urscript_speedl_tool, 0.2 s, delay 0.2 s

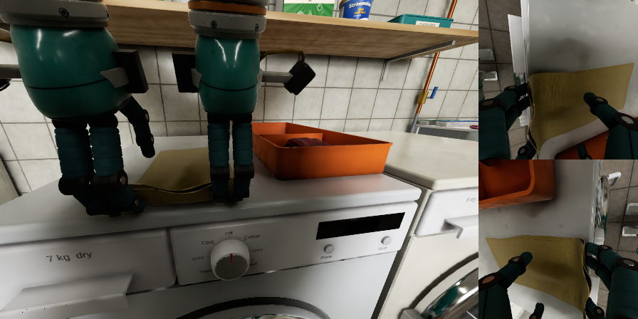R -19 76 215, -6 91 41, 14 41 -90, 80, tips 0 -49 146, 12 48 147, -12 48 147. L -132 79 192, -6 92 39, -16 -40 90, 79, tips 0 49 146, 12 -48 147, -12 -47 146. Base. Head -10 18. Camera 120, 0 31 95, 100 0 0

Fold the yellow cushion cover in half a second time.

speedl(in_tool([-0.003, 0.011, -0.002, 0.00, 0.00, 0.00]), a=5) # right
rq_move(113) # right
set_thumb([0.000, 0.011, 0.000]) # right
set_index([0.000, -0.014, 0.000]) # right
set_middle([0.000, -0.014, 0.000]) # right
speedl(in_tool([0.001, -0.013, -0.001, 0.00, 0.00, 0.00]), a=5) # left
rq_move(114) # left
set_thumb([0.000, -0.013, -0.005]) # left
set_index([0.000, 0.014, 0.000]) # left
set_middle([0.000, 0.015, 0.000]) # left
set_base([0.000, 0.000, 0.00])
set_head([0.00, 0.00])
